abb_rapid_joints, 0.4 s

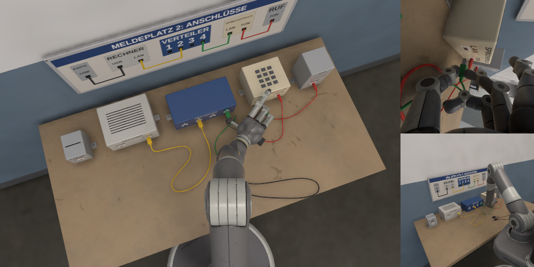R joints 27 44 -10 119 -156 61 156, 510 -512 880, 31 -89 -34, 14 -31 94, 6, tips 0 -26 181, 30 91 176, 0 2 171, -30 -25 119. Torso joints 694. Base. Camera 346 -74 2025, 20 -14 -97, -56 -83 1
MoveAbsJ [26.8,43.6,-10.4,119.1,-155.8,60.9,155.7], vmax, fine, tool0;
g_MoveTo 5.6;
Set_thumb [0.0,-26.4,181.0];
Set_index [30.3,91.5,176.2];
Set_middle [0.0,2.5,170.8];
Set_ring [-30.3,-25.1,119.5];
Set_torso [693.7];
Set_base [0.0,0.0,0.0];

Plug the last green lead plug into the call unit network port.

MoveAbsJ [25.8,45.1,-10.8,117.0,-154.4,60.8,153.2], vmax, fine, tool0;
g_MoveTo 0.0;
Set_thumb [0.0,-15.0,178.1];
Set_index [30.3,91.4,176.2];
Set_middle [0.0,-10.5,163.4];
Set_ring [-30.3,-24.8,120.0];
